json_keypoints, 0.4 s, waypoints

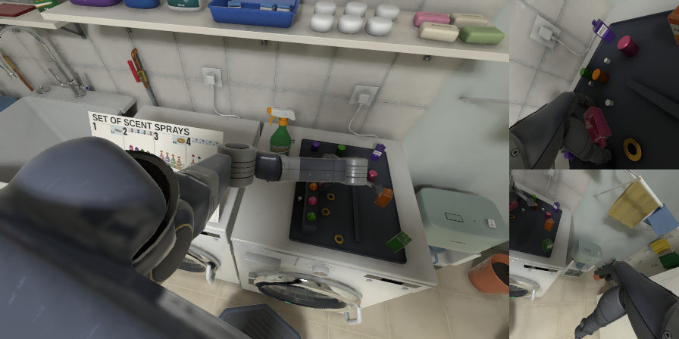R 344 -342 255, 0 0 -100, 100 0 0, 96, tips 15 -12 123, 21 106 124, 4 106 125, -13 107 122, -28 104 102. L 615 148 25, -8 30 -95, -96 -27 0, 85, tips 15 3 124, 24 -97 126, 6 -96 125, -10 -40 66, -21 -39 60. Base. Head 39 52. Camera 92 46 677, 48 39 -79, 63 -78 0
{"right": {"points": [344.7, -342.6, 374.7, 286.4, -342.4, 254.8, 402.4, -342.4, 254.6], "thumb": [14.9, -12.1, 123.1], "index": [21.1, 105.7, 124.2], "middle": [3.9, 106.3, 125.3], "ring": [-12.5, 106.7, 121.6], "little": [-28.2, 104.4, 102.2]}, "left": {"points": [625.1, 112.0, 139.1, 564.8, 133.5, 24.9, 665.6, 161.8, 25.0], "thumb": [15.0, 2.8, 124.3], "index": [23.7, -97.3, 125.7], "middle": [5.9, -96.4, 125.3], "ring": [-10.0, -40.1, 66.0], "little": [-21.4, -39.5, 59.5]}, "base": [0.0, 0.0, 0.000], "head": [0.681, 0.906]}

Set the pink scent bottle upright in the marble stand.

{"right": {"points": [344.5, -342.4, 374.7, 286.3, -342.3, 254.8, 402.3, -342.4, 254.7]}, "left": {"points": [625.1, 112.0, 139.3, 571.5, 135.3, 25.1, 659.1, 159.9, 25.2], "thumb": [15.2, -5.9, 124.4], "index": [23.6, -91.5, 125.8], "middle": [5.8, -88.3, 125.3], "little": [-21.1, -39.5, 59.6]}, "base": [-0.1, 0.1, 0.000]}
